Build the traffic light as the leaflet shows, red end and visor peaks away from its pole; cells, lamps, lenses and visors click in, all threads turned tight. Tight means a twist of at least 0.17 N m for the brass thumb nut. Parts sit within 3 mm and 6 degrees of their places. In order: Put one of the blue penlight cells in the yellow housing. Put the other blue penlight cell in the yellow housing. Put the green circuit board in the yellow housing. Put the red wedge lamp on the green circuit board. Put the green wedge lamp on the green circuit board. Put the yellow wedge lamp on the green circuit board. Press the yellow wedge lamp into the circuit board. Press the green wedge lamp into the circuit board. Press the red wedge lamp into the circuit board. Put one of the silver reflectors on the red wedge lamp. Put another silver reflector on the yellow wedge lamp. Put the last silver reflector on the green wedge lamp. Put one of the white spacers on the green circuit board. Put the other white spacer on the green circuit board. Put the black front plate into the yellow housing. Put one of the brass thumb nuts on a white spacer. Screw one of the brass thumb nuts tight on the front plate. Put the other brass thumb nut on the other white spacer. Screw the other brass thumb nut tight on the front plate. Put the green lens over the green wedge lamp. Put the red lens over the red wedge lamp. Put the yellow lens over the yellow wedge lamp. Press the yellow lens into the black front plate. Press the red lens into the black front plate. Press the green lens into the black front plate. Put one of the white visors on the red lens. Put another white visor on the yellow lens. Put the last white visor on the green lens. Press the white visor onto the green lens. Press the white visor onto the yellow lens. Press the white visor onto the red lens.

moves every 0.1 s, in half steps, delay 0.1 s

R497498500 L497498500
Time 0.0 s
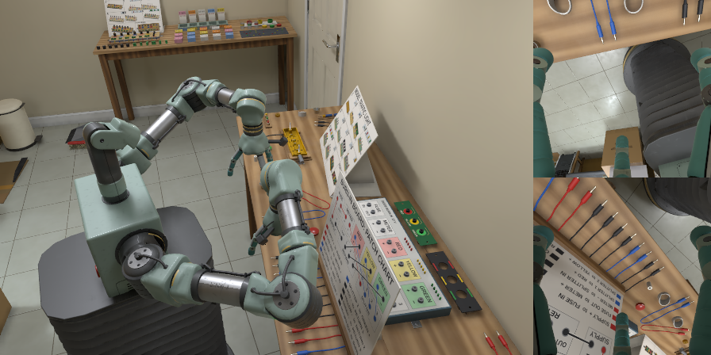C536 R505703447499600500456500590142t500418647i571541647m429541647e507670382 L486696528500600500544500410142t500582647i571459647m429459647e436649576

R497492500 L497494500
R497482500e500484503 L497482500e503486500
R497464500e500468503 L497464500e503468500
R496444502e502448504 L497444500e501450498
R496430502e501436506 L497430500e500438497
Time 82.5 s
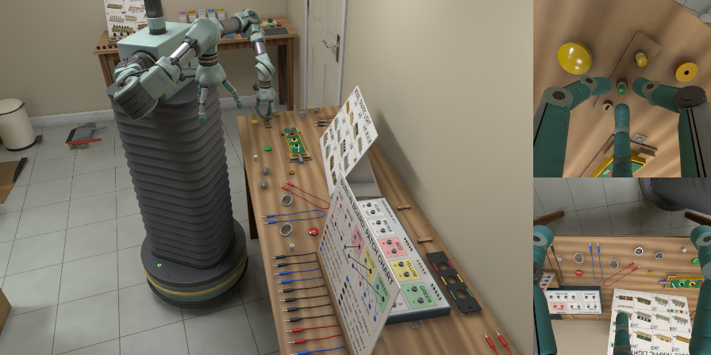C536 R455655561500600500537500593142t500418647i571541647m429541647e409622515 L494746719500600500540500591027t500521646i519489647m481489647e475648775

hold
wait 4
L498498499
L500496497
hold
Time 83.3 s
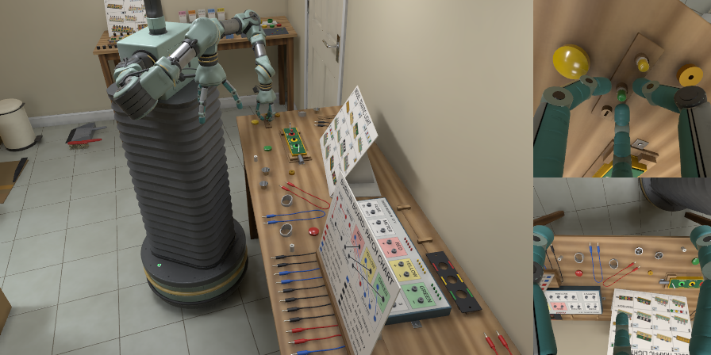C536 R454655561500600500537500593142t500418647i571541647m429541647e409622515 L494748719500600500540500592027t500521646i519489647m481489647e475649775

hold
hold
L497498500
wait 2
Lt500496500i495503500m505503500
hold
Lt500496500i495503500m505503500
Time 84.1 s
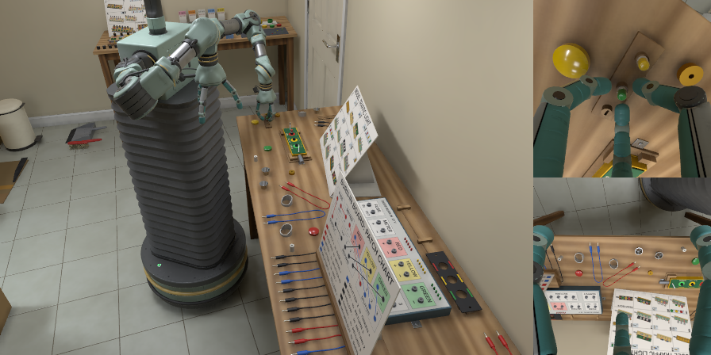C536 R454655561500600500537500593142t500418647i571541647m429541647e409622515 L494748719500600500540500592025t500521646i518490647m482490647e476649775

Lt500496501i495503500m505503500
Lt500496501i495503500m505503500
Lt500495500i495503500m505503500
Lt500494500i495503500m505503500
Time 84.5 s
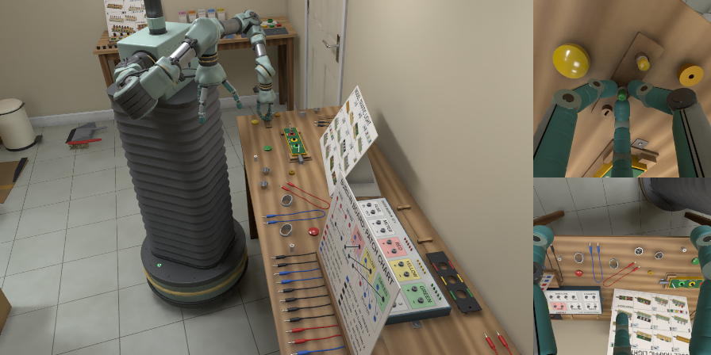C536 R454655561500600500537500593142t500418647i571541647m429541647e409622515 L494748719500600500540500592012t500515647i512493647m488493647e476649775

Lt500494499i499501499m505503499
Lt500498499i496502498m503502498
Lt500495497i492505495m507504495
Li490505495m508505495
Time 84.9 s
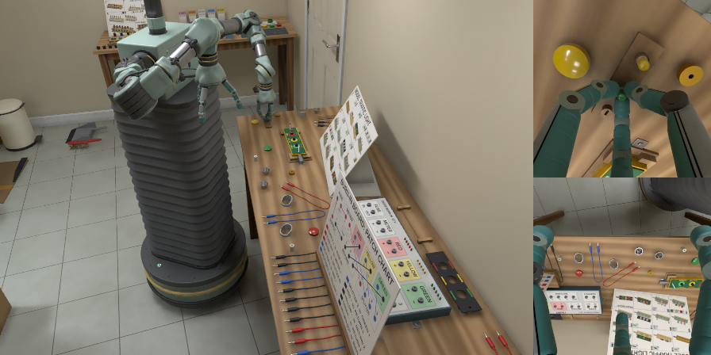C536 R454655561500600500537500593142t500418647i571541647m429541647e409622515 L494748719500600500540500592006t500511648i510494647m491495648e476649775

Lt500494497i491505495m507504496
hold
Li492505496
L498486499
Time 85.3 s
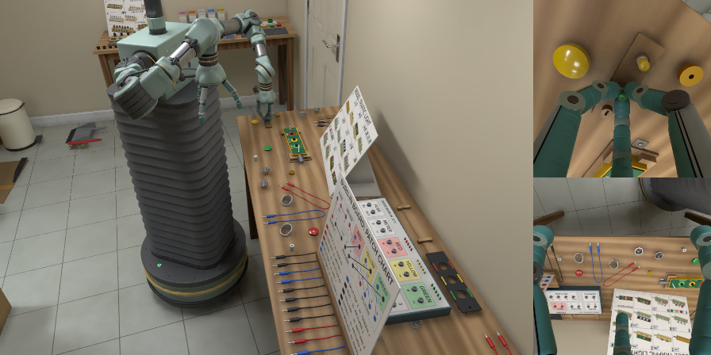C536 R454655561500600500537500593142t500418647i571541647m429541647e409622515 L494748719500600500540500592005t500511647i509495647m491495647e476649775

L498466499
L505440486
L515418464
L527420432
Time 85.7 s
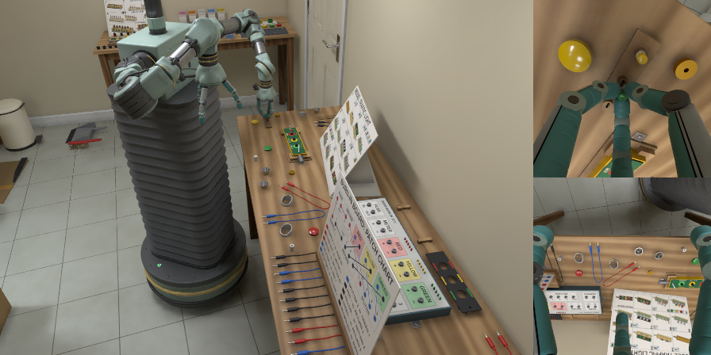C536 R454655561500600500537500593142t500418647i571541647m429541647e409622515 L494743718500600500540500592005t500511647i509495647m491495647e475648775

L540438402
L552460381
L557474367500498500500e609500387
L559480361e608498373
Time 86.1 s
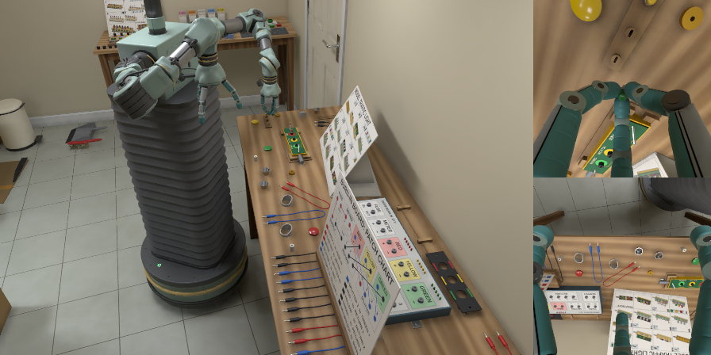C536 R454655561500600500537500593142t500418647i571541647m429541647e409622515 L501734705500600500540500592005t500511647i509495647m491495647e483646769

L559482361
L559482361500498500500
L559482361
L559482361
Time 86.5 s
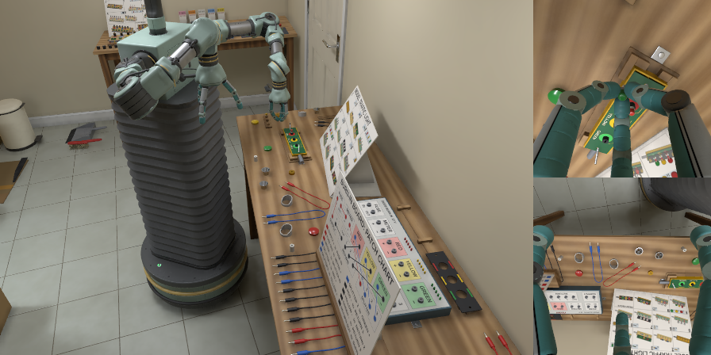C536 R455655561500600500537500593142t500418647i571541647m429541647e409622515 L510732684500600500539500592005t500511647i509495647m491495647e498645751

L559482361498498499500
L558484363
L558486366
L548498385
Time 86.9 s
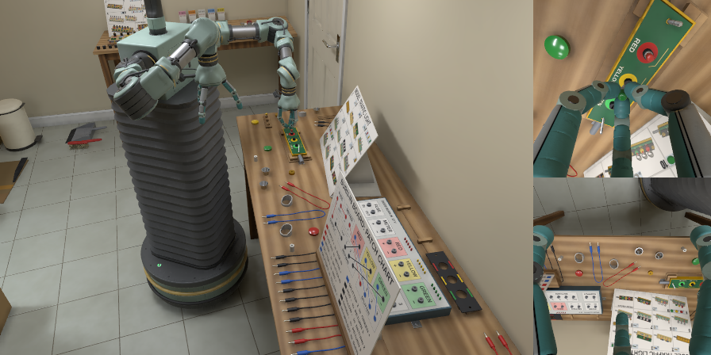C536 R454655561500600500537500593142t500418647i571541647m429541647e409622515 L520729663500600500538500592005t500511647i509495647m491495647e507646731

L533518417
L519528452
L507524478
L503512492
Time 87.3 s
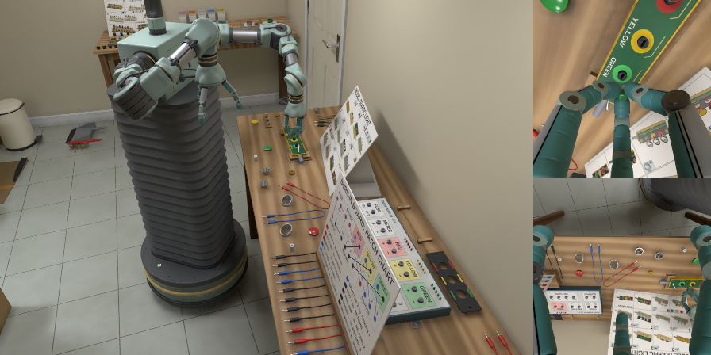C536 R454655561500600500537500593142t500418647i571541647m429541647e409622515 L525732650500600500538500592005t500511647i509495647m491495647e511648716

hold
hold
hold
hold
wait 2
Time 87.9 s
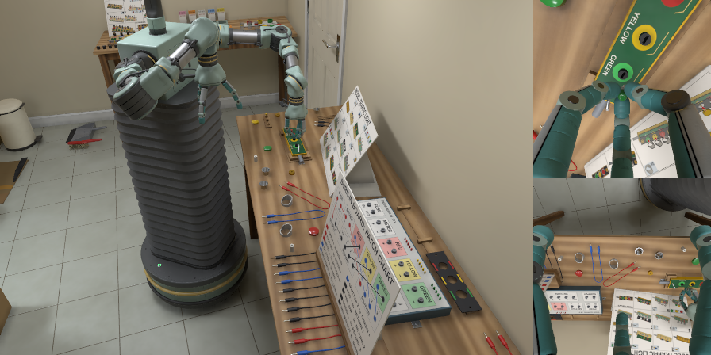C536 R454655561500600500537500593142t500418647i571541647m429541647e408622515 L526733649501600499538500592005t500511647i509495647m491495647e511650714

L499498504
hold
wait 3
L496512502502498501500
L496528502e500516487
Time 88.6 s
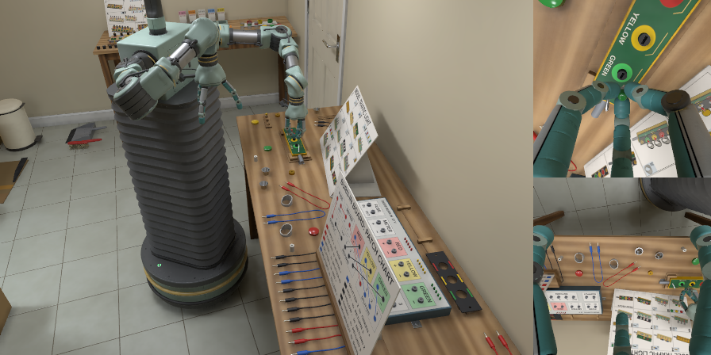C536 R454655561500600500537500593142t500418647i571541647m429541647e408622515 L526733649501600499538500592005t500511647i509495647m491495647e511650714

L496538502e499522484
L498536503e499522484
L499532502
L498528503
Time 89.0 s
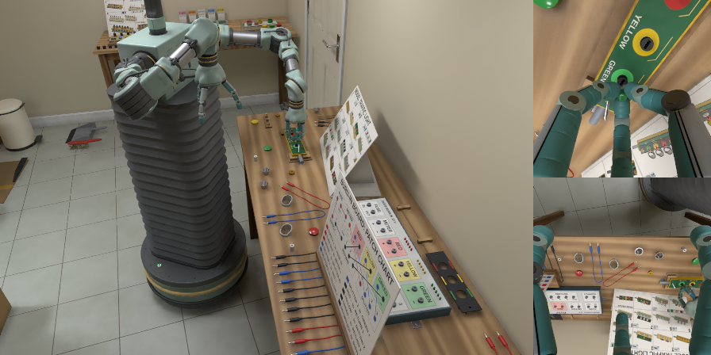C536 R454655561500600500537500593142t500418647i571541647m429541647e408622515 L526738649500600500538500593005t500511647i509495647m491495647e511652713

L496520502t500494497m506504497
hold
hold
L499500502
